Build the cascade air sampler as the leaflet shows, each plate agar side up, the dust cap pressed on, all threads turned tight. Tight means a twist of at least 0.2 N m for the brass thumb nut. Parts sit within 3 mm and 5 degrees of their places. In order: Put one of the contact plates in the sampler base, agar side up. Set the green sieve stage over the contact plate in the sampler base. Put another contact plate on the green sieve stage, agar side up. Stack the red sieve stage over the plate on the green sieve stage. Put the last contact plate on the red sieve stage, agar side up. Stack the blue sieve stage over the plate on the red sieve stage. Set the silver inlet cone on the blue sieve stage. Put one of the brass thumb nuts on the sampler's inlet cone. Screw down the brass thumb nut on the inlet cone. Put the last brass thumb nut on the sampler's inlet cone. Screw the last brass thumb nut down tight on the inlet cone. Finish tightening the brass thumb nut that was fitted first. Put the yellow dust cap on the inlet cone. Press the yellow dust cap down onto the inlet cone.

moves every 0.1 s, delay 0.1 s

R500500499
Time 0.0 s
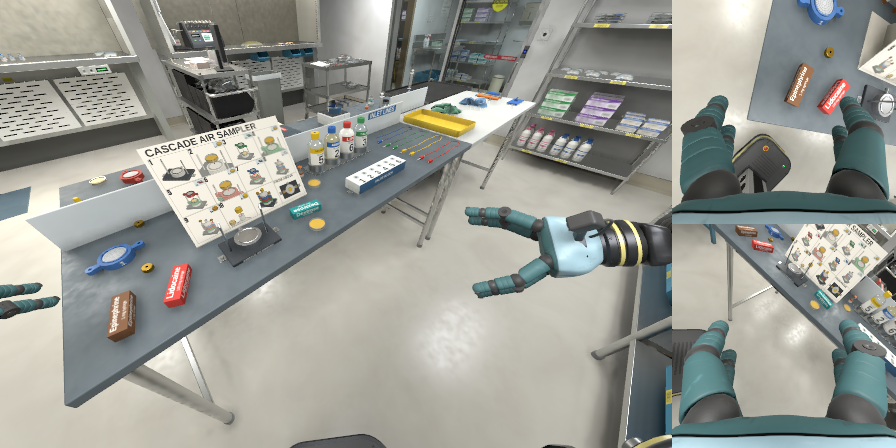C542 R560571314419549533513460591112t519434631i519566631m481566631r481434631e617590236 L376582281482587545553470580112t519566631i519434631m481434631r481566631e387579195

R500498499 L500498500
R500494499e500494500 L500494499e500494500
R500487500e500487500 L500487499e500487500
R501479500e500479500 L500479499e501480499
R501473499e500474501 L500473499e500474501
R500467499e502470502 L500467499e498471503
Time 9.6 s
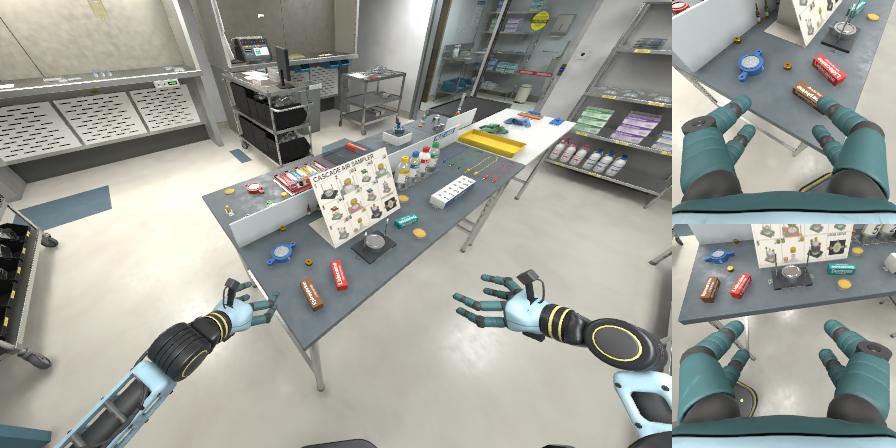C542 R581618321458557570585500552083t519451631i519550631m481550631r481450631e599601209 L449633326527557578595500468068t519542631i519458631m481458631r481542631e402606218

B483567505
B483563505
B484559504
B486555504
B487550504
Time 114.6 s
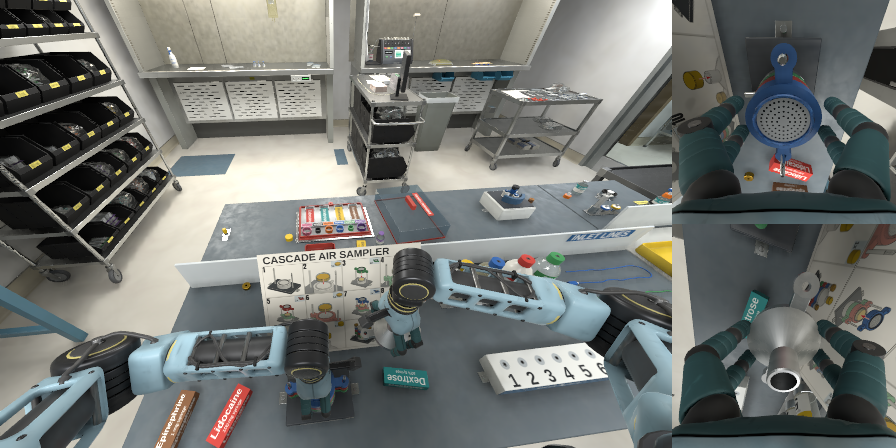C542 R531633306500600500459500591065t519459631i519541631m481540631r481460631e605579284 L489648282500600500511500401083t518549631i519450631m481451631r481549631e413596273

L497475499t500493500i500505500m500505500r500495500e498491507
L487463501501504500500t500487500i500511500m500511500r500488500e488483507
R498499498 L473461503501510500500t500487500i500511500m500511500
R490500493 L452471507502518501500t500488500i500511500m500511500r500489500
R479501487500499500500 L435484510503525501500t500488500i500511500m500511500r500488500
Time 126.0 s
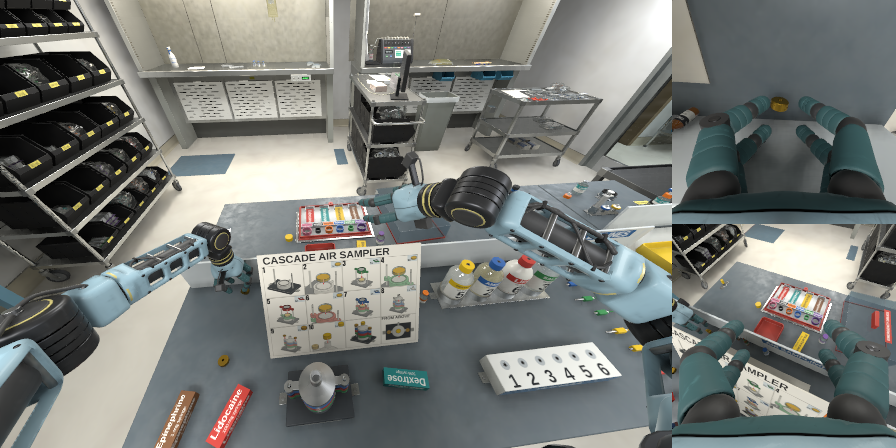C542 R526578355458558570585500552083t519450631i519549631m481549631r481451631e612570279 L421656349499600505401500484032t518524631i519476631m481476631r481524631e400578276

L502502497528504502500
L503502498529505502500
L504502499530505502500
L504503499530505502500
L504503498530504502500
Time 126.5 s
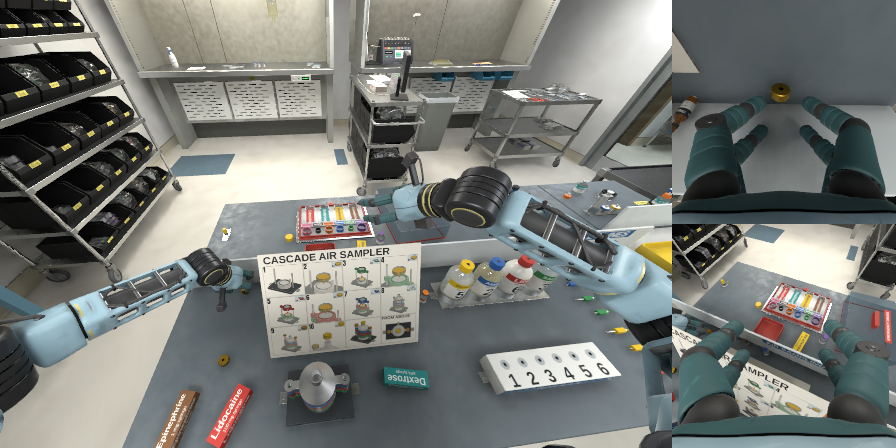C542 R526578355458558570585500552083t519450631i519549631m481549631r481451631e612570279 L421657350496591542401500489037t518527631i519474631m481473631r481527631e390578265

L504505499528504502500
L503513502523503502500
L501521507517503502500t500495500i500505500m500505500r500495500
L500524508510502501500
L499521506505501501500t500495500i500505500m500505500r500495500
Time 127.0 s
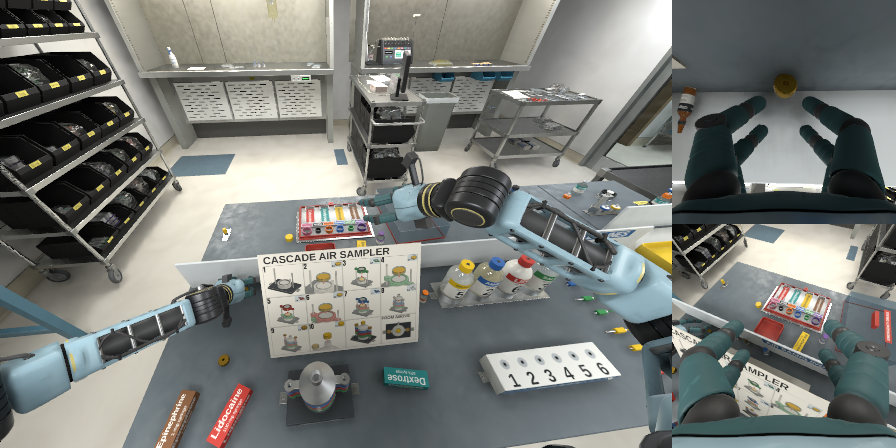C542 R526578355458558570585500552083t519450631i519549631m481549631r481451631e612570280 L422660352496570571400500494036t518526631i519474631m481474631r481526631e388585256

L499513503t500495500i500505500m500505500r500495500
Lt500497500i500505500m500505500r500495500
Lt500501500i500505500m500505500r500495500
L500500499i500500499m500505500r500495500
Lt500501500m500505500r500495500
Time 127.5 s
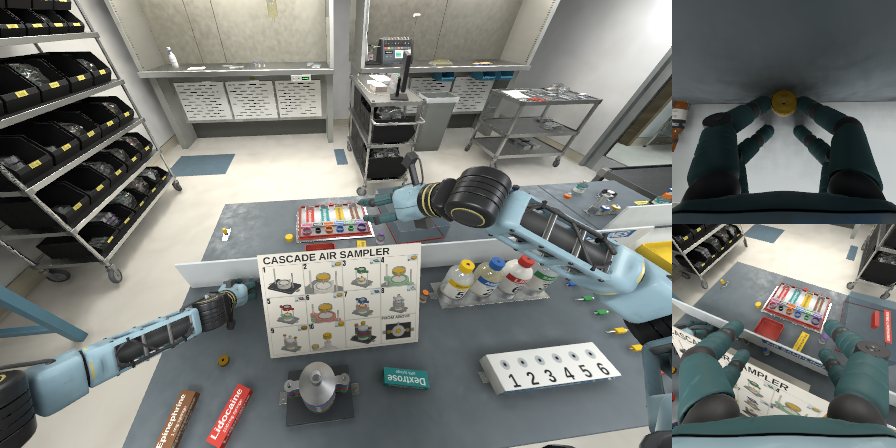C542 R526578355458558570585500552083t519450631i519549631m481549631r481451631e612570280 L422665354496567574400500495024t518520631i519480632m481481631r481518631e391589256

Li500499500m500505500r500495500
Lm500505500r500495500
Lm500505500r500495500
Lm500505500r500495500
Lm500505500r500495500
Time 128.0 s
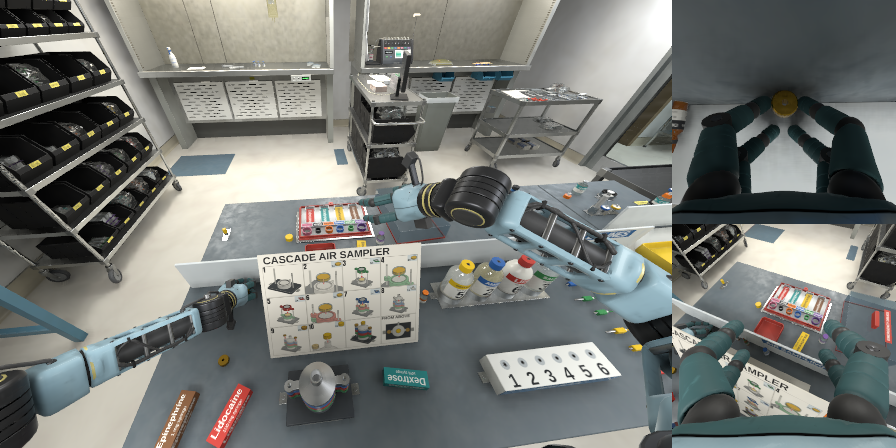C542 R526578355458558570585500552083t519450631i519549631m481549631r481451631e612570279 L422666354496567574400500495026t518521631i519480631m481488631r481512631e391589256

Lm500505500r500495500
Lt500499500i500501500m500503500r500497500
L499499500t500495499i500507498m500505498r500496498
Lt500495500i500506500m500503500r500497500
Lt500499499i500502499m500502499r500498499
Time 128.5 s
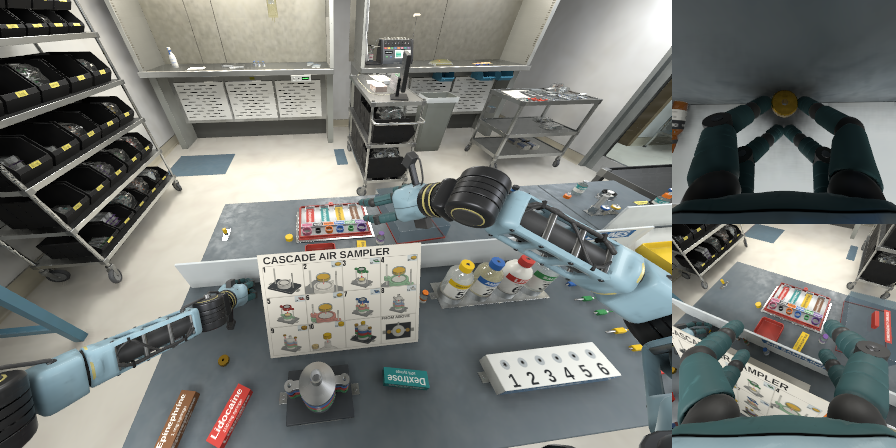C542 R526578355458558570585500552083t519450631i519549631m481549631r481451631e612570279 L422666354496567574400500495024t518521631i519480631m481493631r481507631e391589257

L500499499t500496498i500507498m500507497r500493497
Lt500493497i500512495m500512494r500488494
Lt500491497i500514495m500514493r500486493
hold
hold
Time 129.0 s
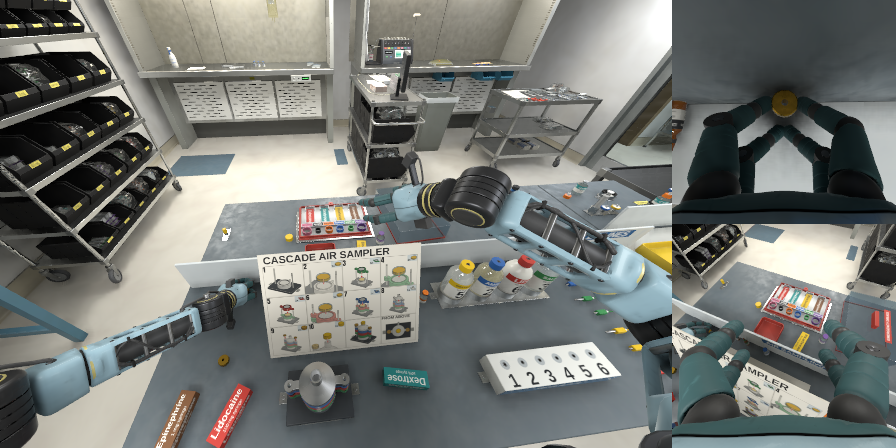C542 R526578355458558570585500552083t519450631i519549631m481549631r481451631e612570279 L422665354496567574400500495022t518519630i519482631m481494631r481506631e391589257

L501497497500499499500
L501495495498499499500
L501493493493499499500
L500492491486500499500
L499493490477500499500
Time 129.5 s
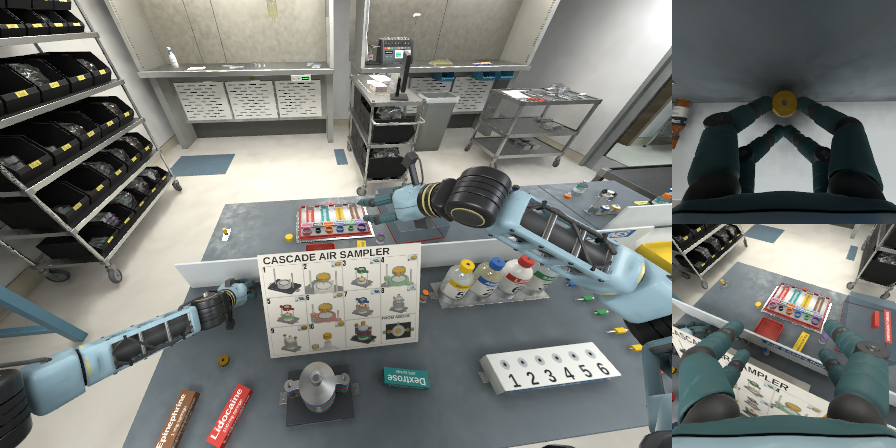C542 R526578355458558570585500552083t519450631i519549631m481549631r481451631e612570280 L422664353496570571400500494021t518519630i519482631m481494631r481506631e390588256

L499496490470500499500
L500499491464500499500
L501502493461500498500
L502503495461500498500
L502505496463501497500
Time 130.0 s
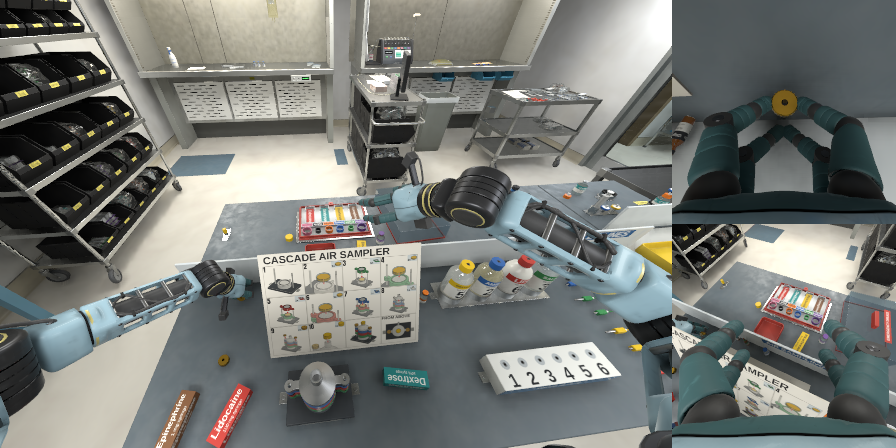C542 R526578355458558570585499552083t519450631i519549631m481549631r481451631e612570280 L421665349497594535400499493021t518519630i519482631m481494631r481506631e391580266

L502506497468501498500
L502507498473501498500
L502506498481500499500
L502504498488500499500
L501503498494500500500
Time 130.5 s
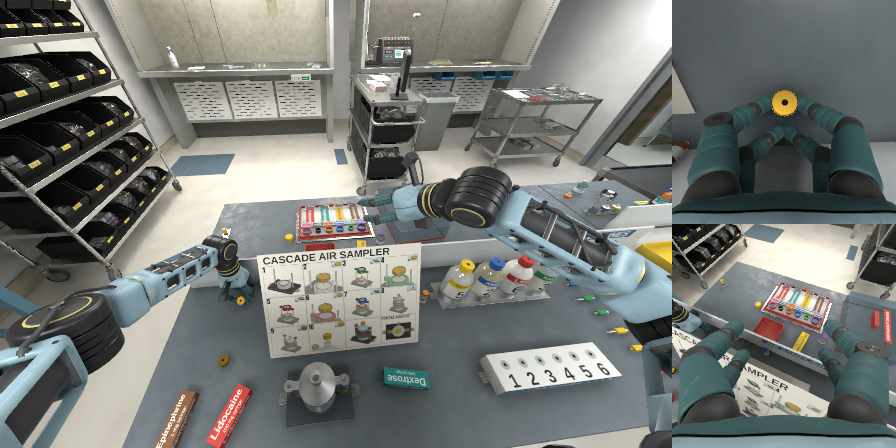C542 R526578355458558570585500552083t519450631i519549631m481549631r481451631e612570279 L422668347501600495400501494021t518519630i519482631m481494631r481506631e407581279

hold
hold
Lt500494499i500510497m500510496r500491496
Lt500498500i500503499m500503499r500497499
Lt500501500i500499500m500499500r500501500
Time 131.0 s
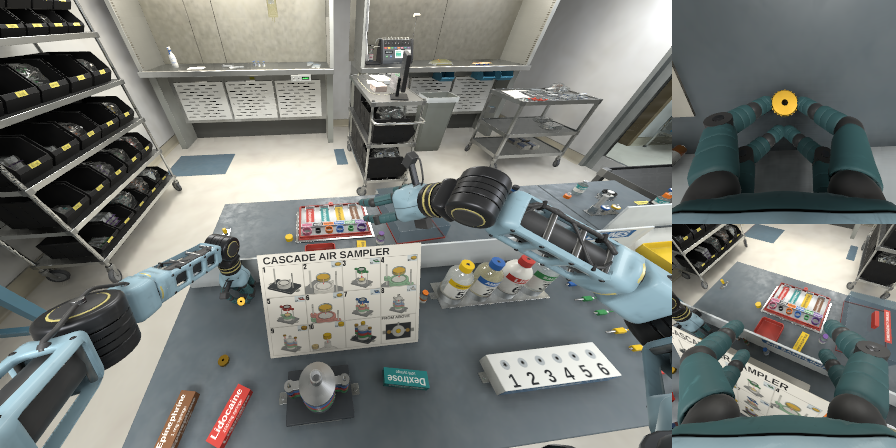C542 R526578355458558570585500552083t519450631i519549631m481549631r481451631e612570279 L422669347501600492400500494022t518519631i519482631m481494631r481506631e412582282

Lt500503500i500497500m500497500r500503500
Lt500505500i500495500m500495500r500505500
Lt500509500i500491500m500483500r500517500
Lt500506500i500494500
Lt501500500i500499500
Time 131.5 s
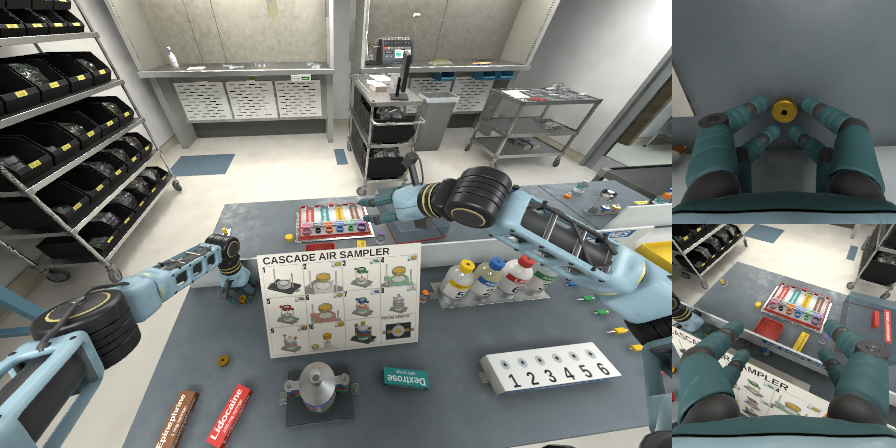C542 R526578355458558570585500552083t519450631i519549631m481549631r481451631e612570279 L422669347501600492400500494036t518527631i519475631m481485632r481515631e412582282

Lt500497500
hold
hold
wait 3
L500500495502500500500t500498500i500503499m500504499r500496499
L500501492505500500500t500495499i500509498m500510498r500491498
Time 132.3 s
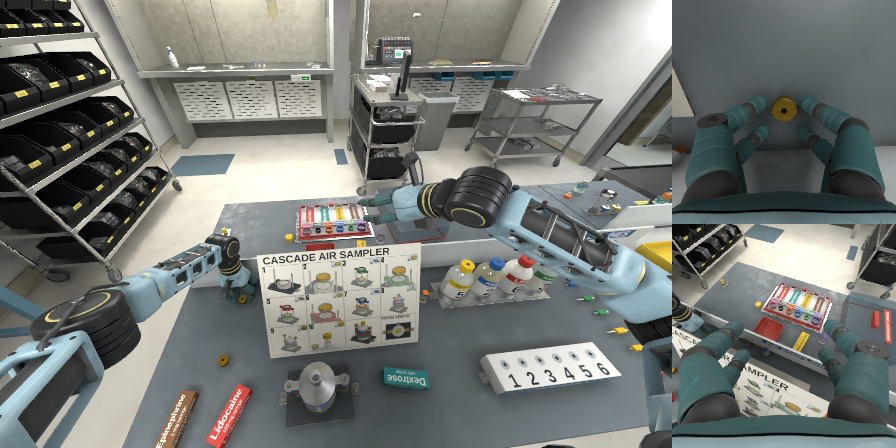C542 R526578355458558570585500552083t519450631i519549631m481549631r481451631e612570279 L422669347501600492400500494034t518525631i519475631m481476632r481524631e412582282

L500501489506500501500t500495500i500505500m500505500r500495500e478497489
L500501489506500500500t500499500i500501500m500502500r500499500e479495489
L501500492504500500500t500496499i500505499m500505498r500495499
Lt500499500i500501500m500502500r500499500
L501499498501500500500t500496499i500506498m500507498r500494498
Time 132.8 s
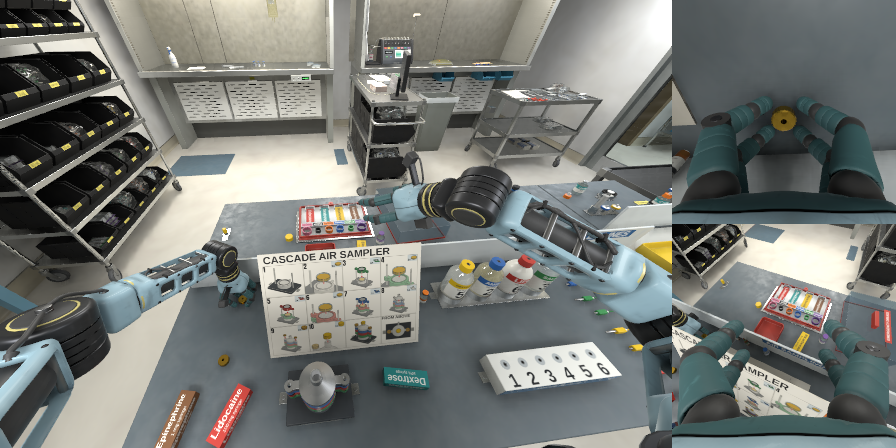C542 R526578355458558570585499552083t519450631i519549631m481549631r481451631e612570279 L423669344500600499400500494022t518520630i519482630m481483630r481518630e404580278

Lt500498501i500502501m500502501r500498501
Lt500497501i500502501m500502501r500497501
Lt500497501i500501502m500502502
Lt500496500i500503501m500503501r500497501
Lt500495500i500504500m500504500r500496500
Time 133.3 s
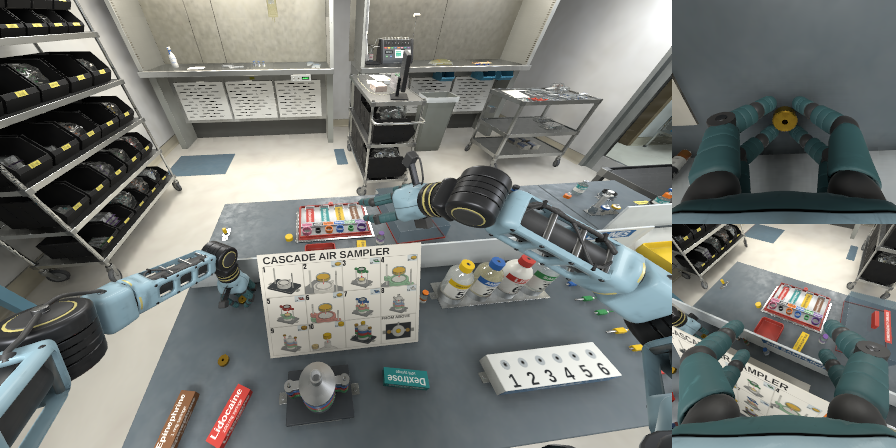C542 R526578355458558570585500552083t519450631i519549631m481549631r481451631e612570279 L423669344500600500400500494015t518516631i519485631m481487631r481514631e404580277

Lt500495500i500505500m500506500r500495500
Lt500495500i500505500r500495500
Lt500495500i500505500m500505500r500495500
Lt500495500i500505500m500505500r500495500
Lt500501500i500505500r500498500
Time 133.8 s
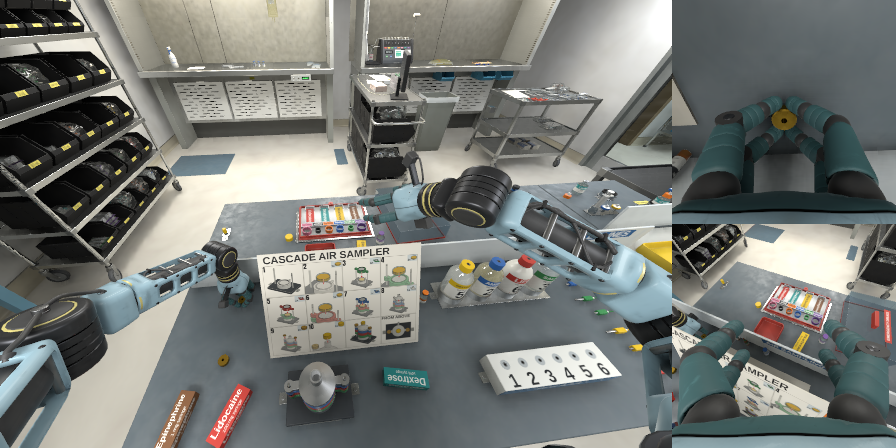C542 R526578355458558570585500552083t519450631i519549631m481549631r481451631e612570279 L423669344500600500400500494002t518509631i519491631m481492632r481508631e404580277

Lt500498499i500504498m500505498r500495498
Lt500494497i500509495m500510495r500491495
Lt500491495i500512493m500513492r500486493
Lt500492496m500513493
Lt500492497i500511495
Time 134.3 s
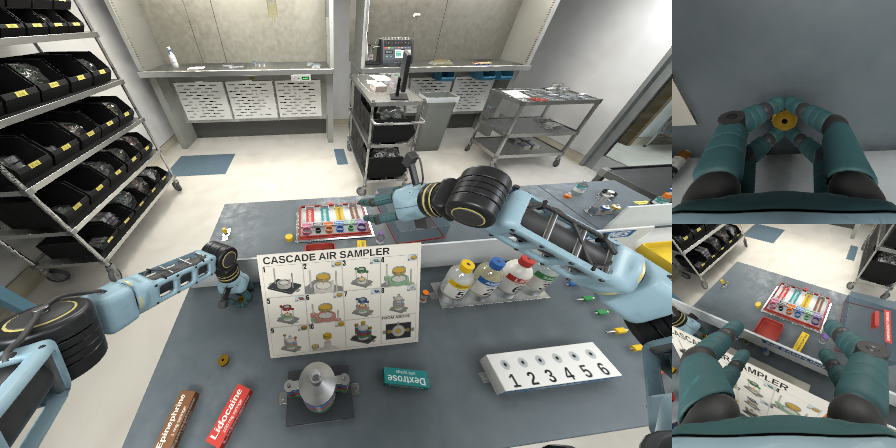C542 R526578355458558570585500552083t519450631i519549631m481549631r481451631e612570279 L423669344500600500400500494000t519507630i519494630m481495631r481507631e404580277

Lm500513494
hold
hold
hold
L500491498t500495498i500508497m500509496r500491496
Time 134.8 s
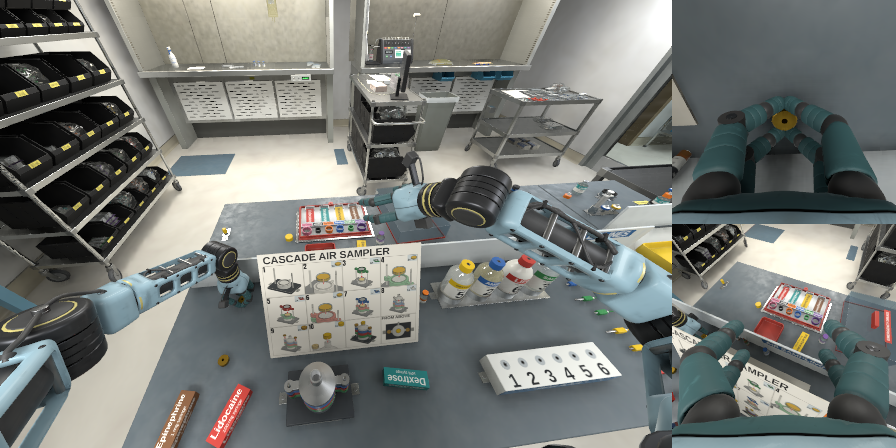C542 R526578355458558570585500552083t519450631i519549631m481549631r481451631e612570279 L423669344500600500400500494000t519506630i519494630m481495631r481507631e404580277

L500483498
L500478498
L500479499r500490496
L500485499
L500491499
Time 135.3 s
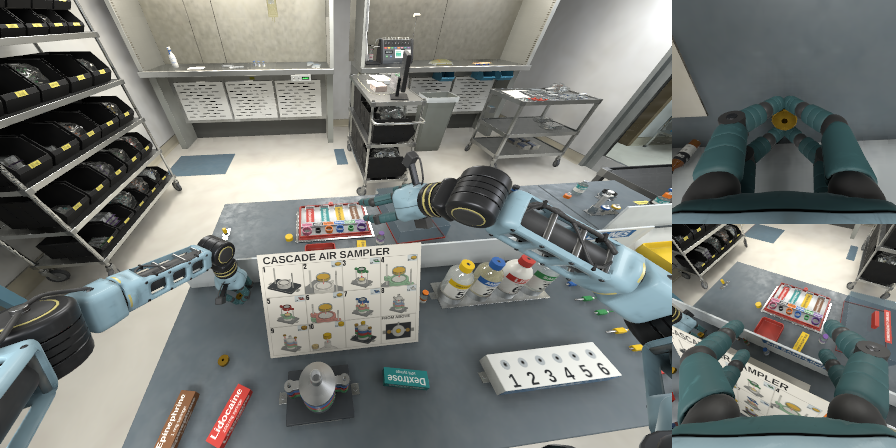C542 R526578355458558570585500552083t519450631i519549631m481549631r481451631e612570279 L423663344500600500400500494000t519506631i519493631m481495631r481507631e401578277

Lt499494497i500510495m500511495r500489495
Lt499493497i500511495m500512494r500488494
Lt500492496i500512494m500513493r500486493
hold
L500496495
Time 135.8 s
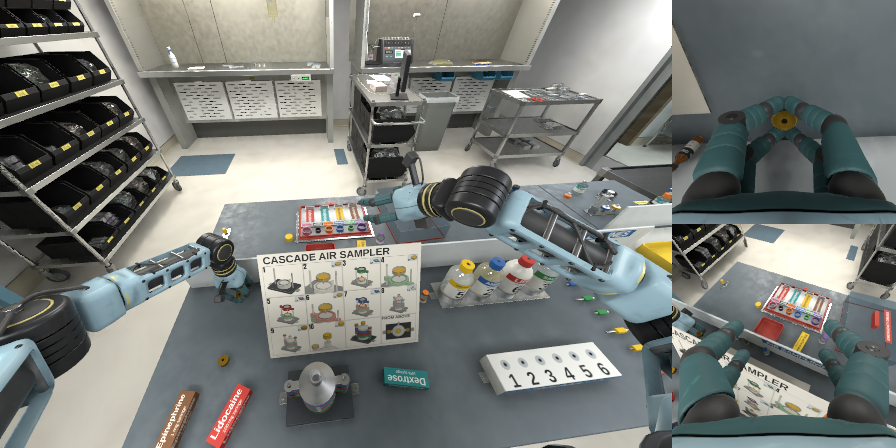C542 R526578355458558570585500552083t519450631i519549631m481549631r481451631e612570279 L423661344500600500400500494000t519506630i519494631m481495631r481507631e400577276

L501491489
L502483480
L503476471
L503472466
L504470465
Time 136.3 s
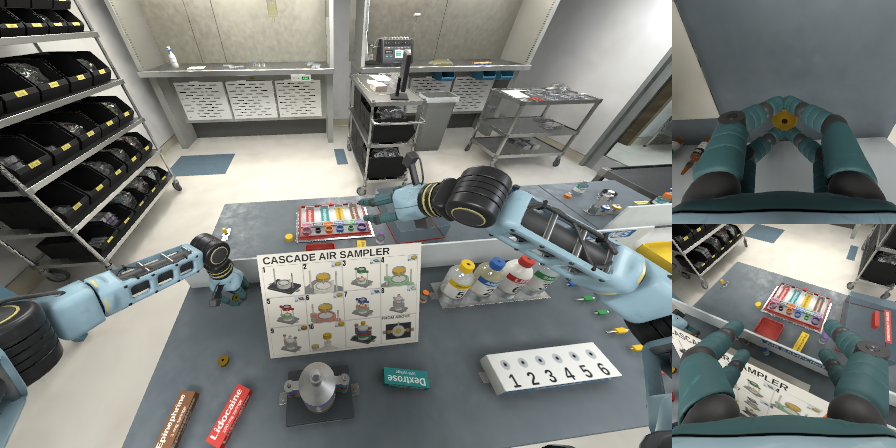C542 R526578355458558570585500552083t519450631i519549631m481549631r481451631e612570279 L423656337500600500400500494000t519506630i519494631m481495631r481507631e395574273

L503473468
L503478474
L502485482
hold
hold
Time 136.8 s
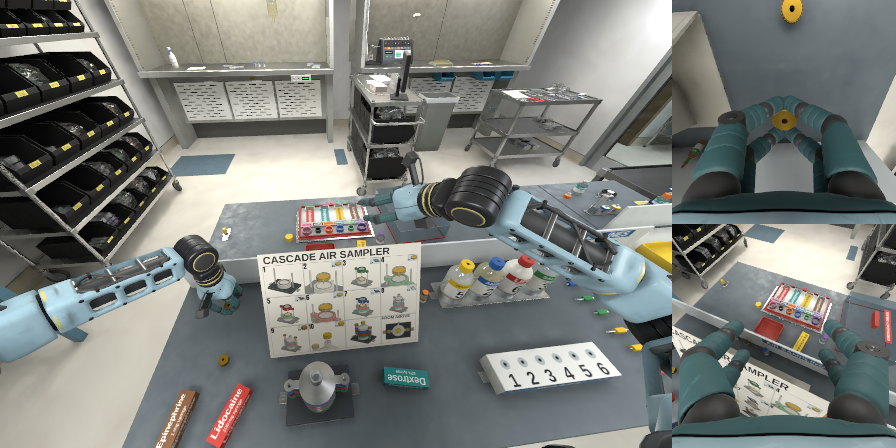C542 R526578355458558570585500552083t519450631i519549631m481549631r481451631e612570280 L424647327500600500400500494000t519506630i519494631m481495631r481507631e386570265

hold
hold
B497501498
L500499498 B488504491
B476510481
L500498495 B463516470
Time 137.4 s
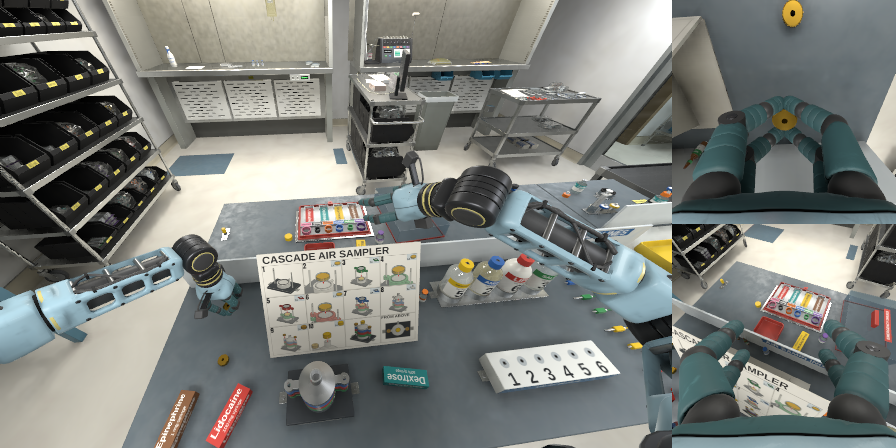C542 R526578355458558570585500552083t519450631i519549631m481549631r481451631e612570278 L424647326500600499400500494000t519506630i519494631m481495631r481507631e386569262

B453521462
B445524456
Lt499495498i500508496m500509496r500490496 B441526453
B440526452
B443525454
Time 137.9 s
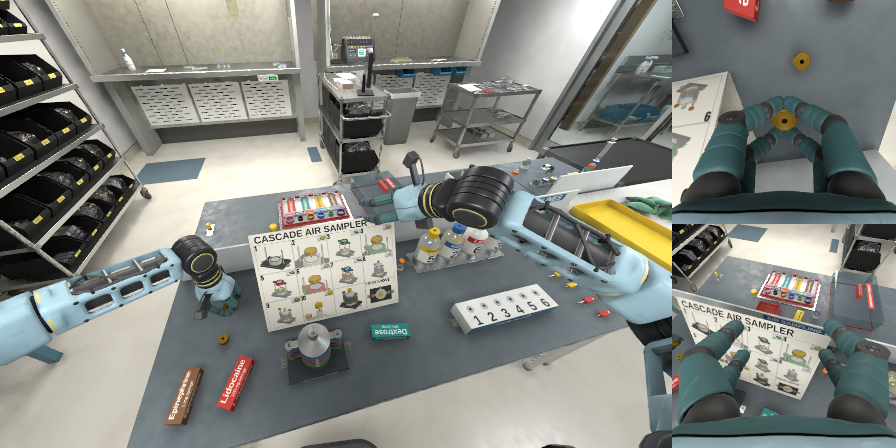C542 R526577355458557570585499552083t519450631i519549631m481549631r481451631e612570280 L424646326500600500400500494000t519506630i519494631m481495631r481507631e385569264

B448523458
B456519464
B466514473
B478509483
R501502503500500501500
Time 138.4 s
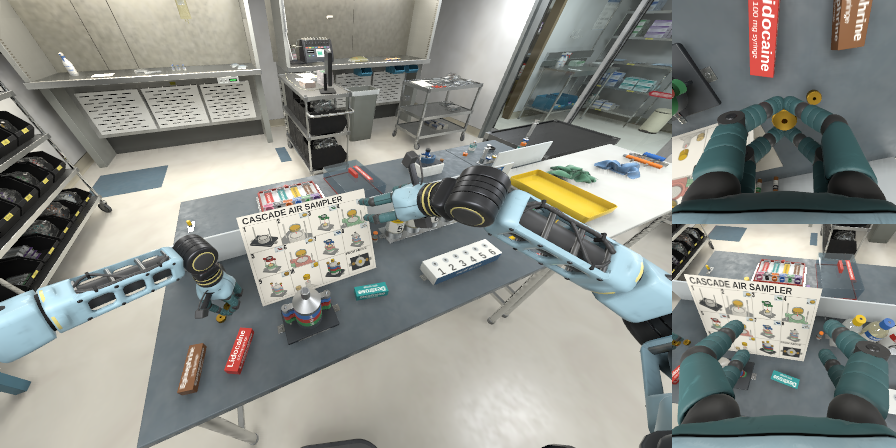C542 R526577356458557570585499552083t519450631i519549631m481549631r481451631e612570282 L425646328500600500400500494000t519506630i519493631m481495631r481507631e386570266

hold
hold
hold
hold
hold
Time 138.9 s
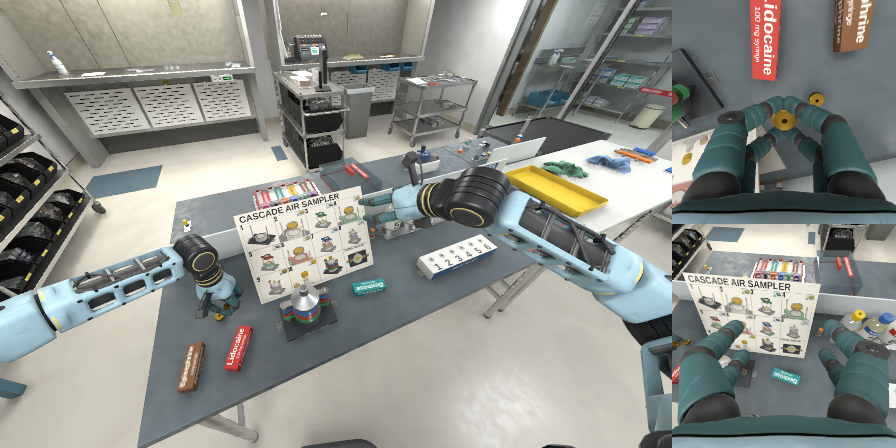C542 R526578355457557570585500552083t519450631i519549631m481549631r481451631e612570278 L424647326500600499400500494000t519506630i519493631m481495631r481507631e386569263

hold
R500499499
hold
hold
hold
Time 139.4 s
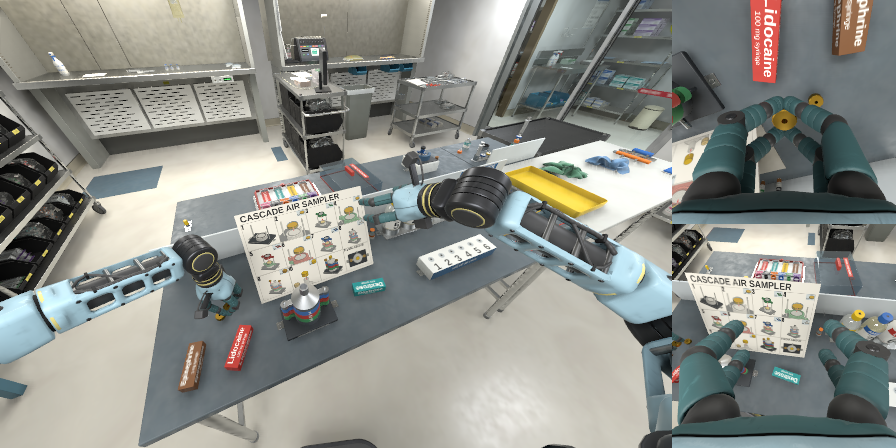C542 R526578355457557570585500552083t519450631i519549631m481549631r481451631e612570279 L425646327500600500400500494000t519506630i519493631m481495631r481507631e386569264

hold
L504495497500491500500
L509492497500480500500
L515487496500465500500
L519483495500454500500i500509496m500510495
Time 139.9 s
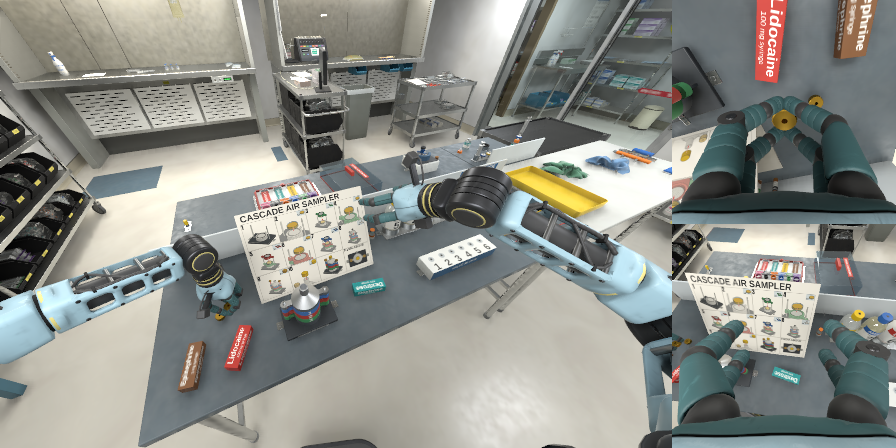C542 R526578355457557570585500552083t519450631i519549631m481549631r481451631e612570279 L426645326500600499401500486000t519506630i519493631m481495631r481507631e386569264

L523478493501444500500t500494497i500511495m500511494r500488494
L525476492501438500500t500493497i500512495m500513494r500487494e503498505
L527475491500434500500i500512494m500513493e504497507
L527476491500433500500e506497509
L528477492500433499500
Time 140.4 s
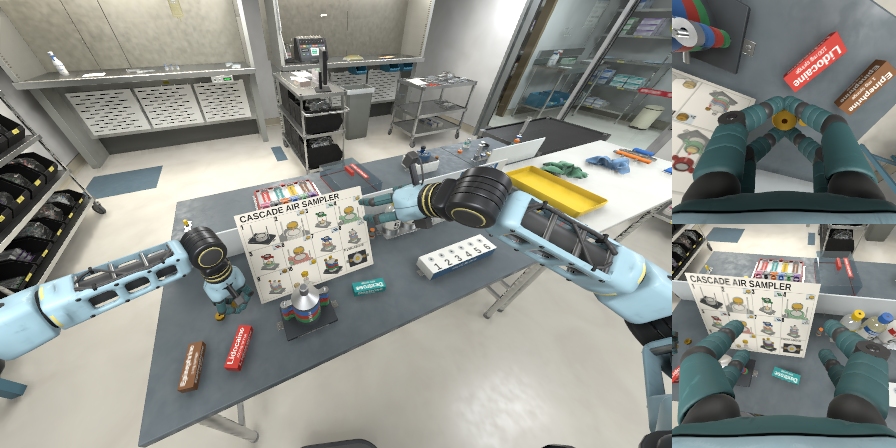C542 R526578355457557570585500552083t519450631i519549631m481549631r481451631e612570279 L434637324499600500438500422000t519506630i519494631m481495631r481507631e387569265

L528480492500433499500
L529485491500433499500
L530491491500433500500
L531497491500433500500e514508513
L532503490500433500500e515510513
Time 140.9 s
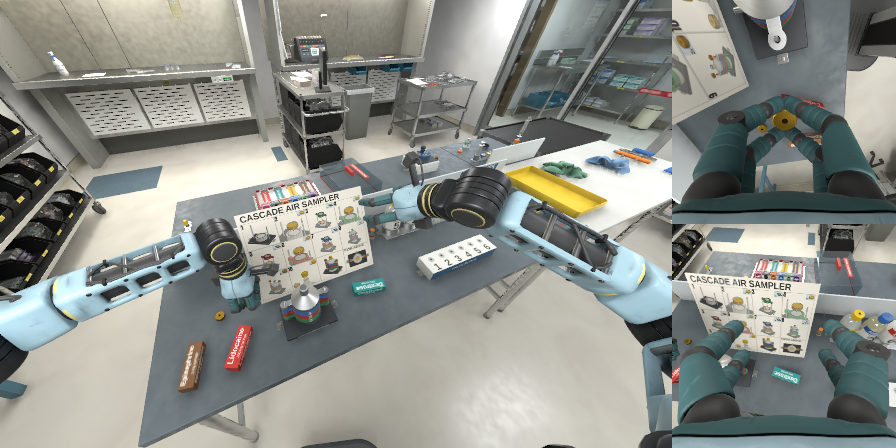C542 R526578355457557570585500552083t519450631i519549631m481549631r481451631e612570279 L446630321500600500528500404000t519506630i519494630m481495631r481507631e390570269

L533508490500433500500
L533510489500434500500
L531510490501439500500
L528509491501445499500
L522507493501456499500
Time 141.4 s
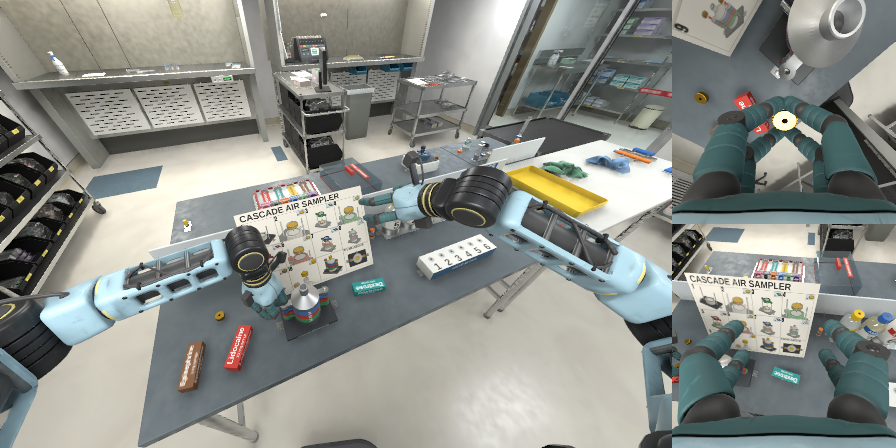C542 R526578355457557570585500552083t519450631i519549631m481549631r481451631e612570279 L460633318499600500594500465000t519506630i519494630m481495631r481507631e397575274

L516506495500467499500
L509503496500481500500
Le502499502
Lt499495498i500508497m500509496r500490496
hold
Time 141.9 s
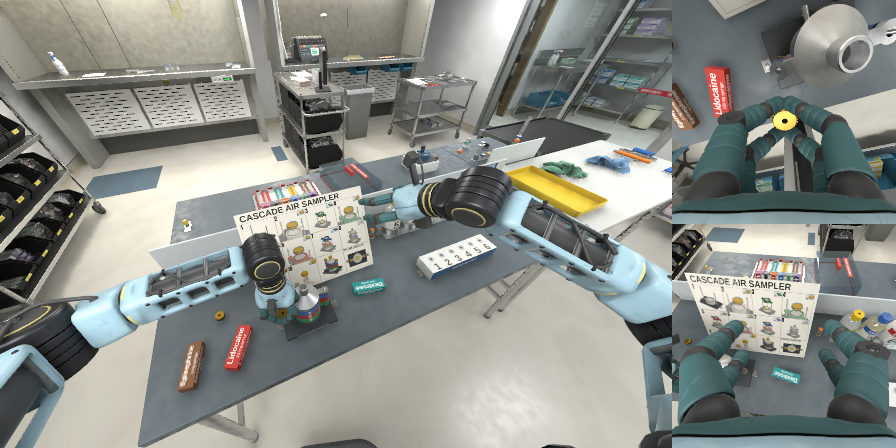C542 R526578355457557570585500552083t519450631i519549631m481549631r481451631e612570279 L466635316500600500600500509000t519506630i519494630m481495631r481507631e401580276

hold
Lt500495498
hold
hold
L497501509500496500500
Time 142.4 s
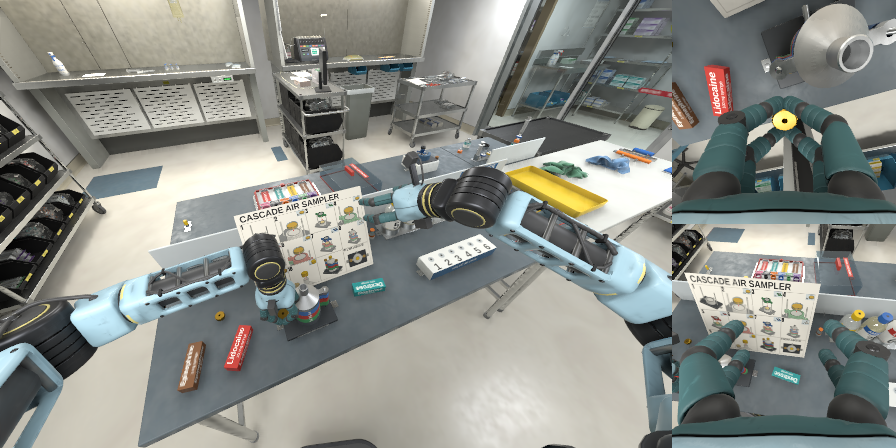C542 R526578355457557570585500552083t519450631i519549631m481549631r481451631e612570279 L466635316500600500600500509000t519506631i519493631m481495631r481507631e401579276

L494502519500492500500i500509496
L492503528500489500500
L492504530501489500500
L494505523501492500500t499494498i500510496m500511495r500489495
L496507513501495500500t499493497i500511495m500512494r500488494
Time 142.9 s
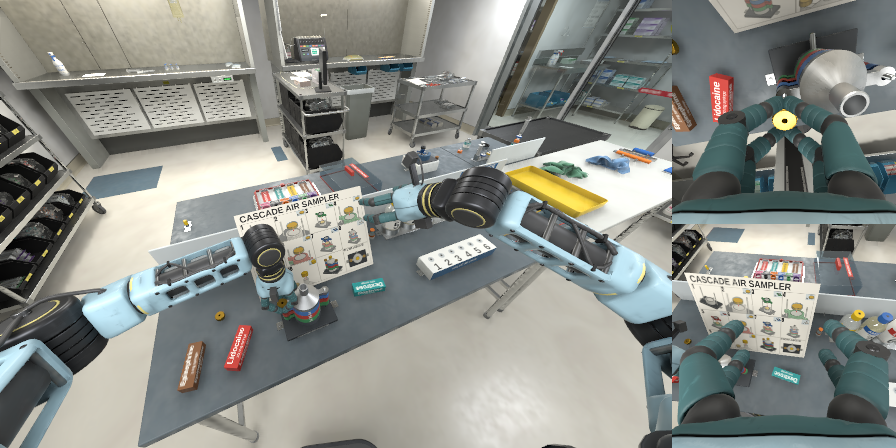C542 R526578355457557570585500552083t519450631i519549631m481549631r481451631e612570279 L464636325500600500598500520000t519506631i519493631m481495631r481507631e403579277

L498507504t500492496i500513494m500514493r500486493
L499506500t500495498i500509496m500510496r500490496
hold
hold
Lm500510495r500490495
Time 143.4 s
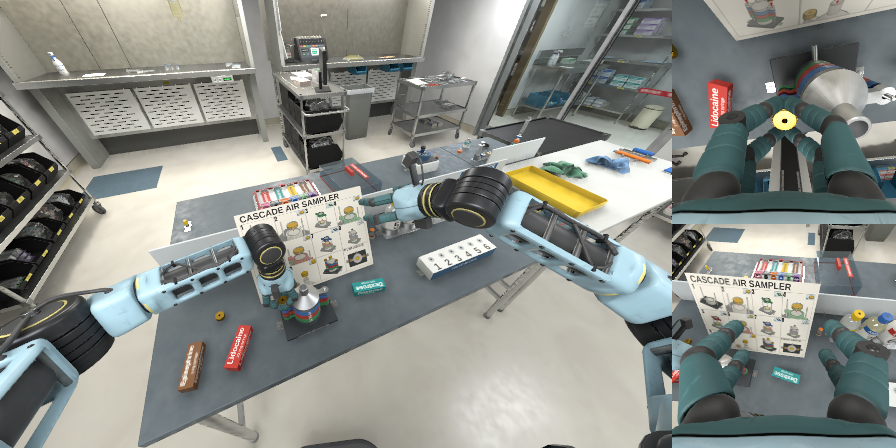C542 R526578355457557570585500552083t519450631i519549631m481549631r481451631e612570279 L463639327500600500597500523000t519506631i519494631m481495631r481507632e404580278

hold
hold
L499501499
L499502499
L499503499
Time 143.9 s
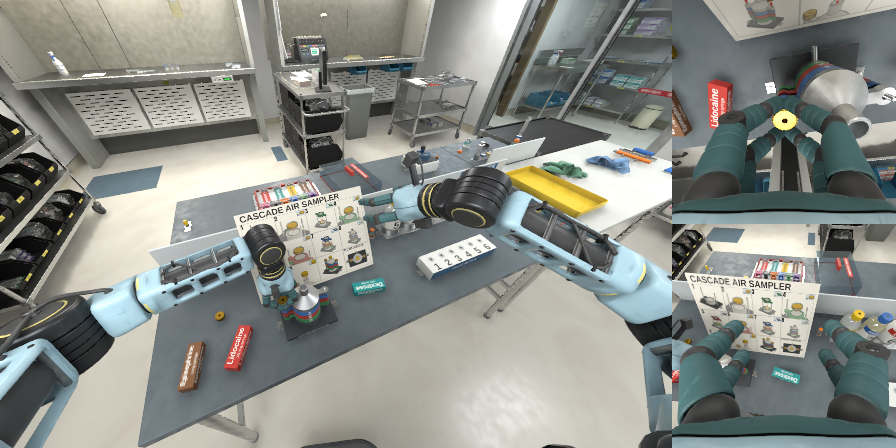C542 R526578355457557570585500552083t519450631i519549631m481549631r481451631e612570279 L463639327500600500597500523000t519506631i519494631m481495631r481507631e404580278

L499502499500504500500
L499501499500524500500
L499501499500548500500t499494497r500489495e499492503
L499501499500567500500
L499501499500575500500m500510495
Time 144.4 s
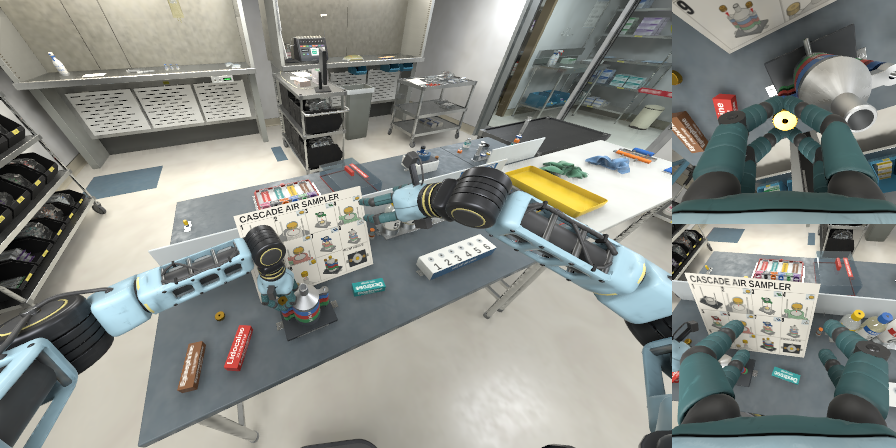C542 R526578355457557570585500552083t519450631i519549631m481549631r481451631e612570279 L463640327500600500600500492000t519506631i519494631m481496631r481507631e404580278

L499500499500577500500t500494498i500511495m500511495r500487495
L499500498500578500500t500493497i500512494m500512494r500486494e499490504
L499500498500578500500i500513493m500513493r500485493
L499500498500578500500i500513494
L499500498500578500500
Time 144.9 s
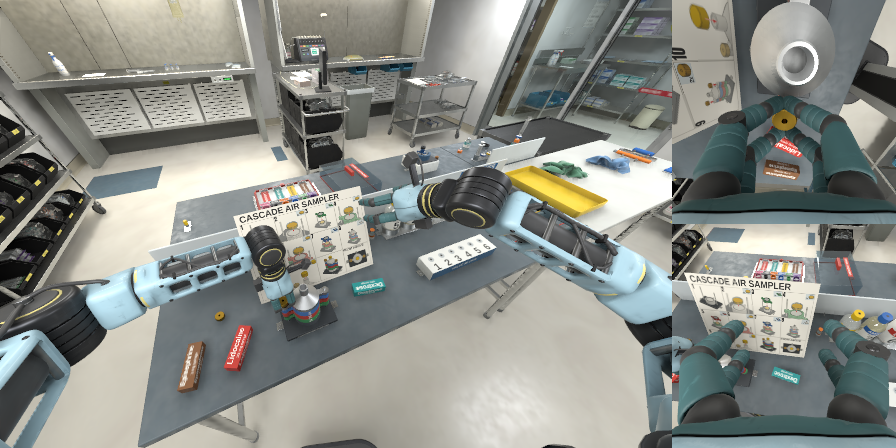C542 R526578355457557570585500552083t519450631i519549631m481549631r481451631e612570279 L463640327500600500539500408000t519505630i519494631m481496631r481507631e403576279

L499500498500578500500e500490504
L498500498500578500500t499493497
L498500499500578500500
L498500499500578500500
L499500499500578501500
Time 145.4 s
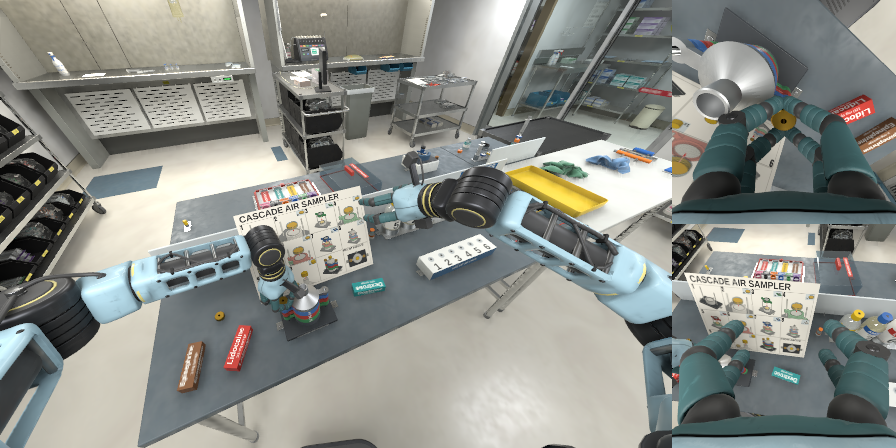C542 R526578355457557570585500552083t519450631i519549631m481549631r481451631e612570279 L463640327500600500435500424000t519505630i519493631m481495631r481507631e403572281

L499500499500578501500e502492504
L499500499500578500500
L498500499500578500500
L498500498500578500500
L498500498501578500500e501491503
